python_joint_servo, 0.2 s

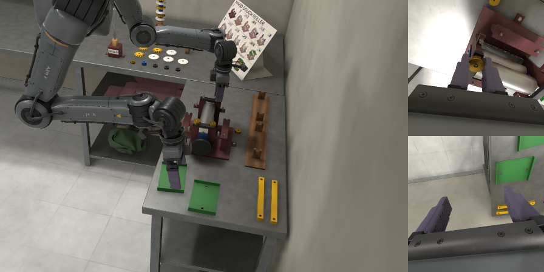R joints -29 -4 9 132 19 -92 -17, 283 -321 252, 17 -4 -98, 21 98 0, 94. L joints 18 3 3 71 -72 -88 -114, 487 211 165, -1 0 -100, -3 -100 0, 25. Torso joints 659. Base. Camera 177 -1174 1084, 15 77 -62, 99 -11 10
right.servo_j([-0.510, -0.065, 0.159, 2.299, 0.334, -1.614, -0.292])
right.gripper.move(0.094)
left.servo_j([0.323, 0.045, 0.058, 1.233, -1.255, -1.545, -1.990])
left.gripper.move(0.025)
torso.move(0.659)
base.move(0.000, 0.000, 0.000)

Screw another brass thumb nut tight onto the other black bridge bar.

left.servo_j([0.325, 0.046, 0.055, 1.230, -1.250, -1.543, -1.988])
left.gripper.move(0.036)
